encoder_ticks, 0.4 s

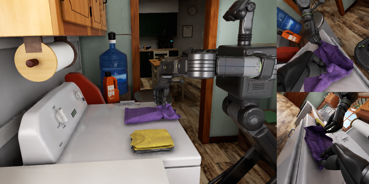R joints 88 75 -114 120 112 -17 -49, 388 -204 923, 22 23 -95, 40 87 30, 0, tips 16 43 125, 23 56 127, 2 49 126, -12 47 121, -28 49 109. L joints 97 20 -100 102 90 -56 -6, 406 -34 980, 9 23 -97, -7 97 22, 0, tips 15 -42 126, 22 -54 127, 2 -49 126, -12 -47 122, -28 -49 109. Torso joints 331. Base. Camera 593 1048 1353, -4 -96 -26, -100 5 -2
3054,2907,752,3413,3319,1857,1491,0,16,43,125,23,56,127,2,49,126,-12,47,121,-28,49,109,3152,2278,908,3208,3077,1407,1977,0,15,-42,126,22,-54,127,2,-49,126,-12,-47,122,-28,-49,109,331,0,0,2048

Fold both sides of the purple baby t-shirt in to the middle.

2962,2922,826,3401,3465,1876,1319,0,20,81,104,19,33,116,5,38,119,-12,47,121,-28,50,109,3134,2191,880,3140,3059,1405,1999,0,20,-83,104,18,-28,114,5,-39,120,-12,-47,122,-28,-50,109,334,0,0,2048
